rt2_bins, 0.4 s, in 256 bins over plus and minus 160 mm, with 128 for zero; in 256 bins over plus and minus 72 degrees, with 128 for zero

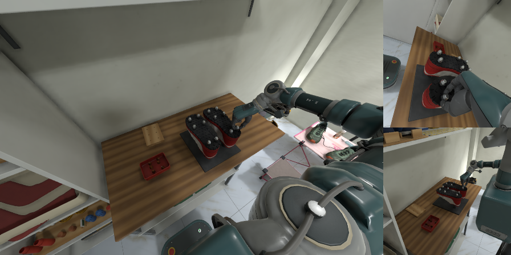R 367 -452 192, -1 1 -100, 51 86 1, 6, tips 14 32 124, 16 60 126, 6 45 62, -10 43 55, -22 42 51. Base. Head -30 49. Camera 119 -46 675, 57 -33 -76, -50 -87 0

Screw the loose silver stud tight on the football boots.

0 127 128 128 128 128 174 225 128 124 128 128 133 128 128 128 130 128 128 130 128 128 129 128 128 128 128 128
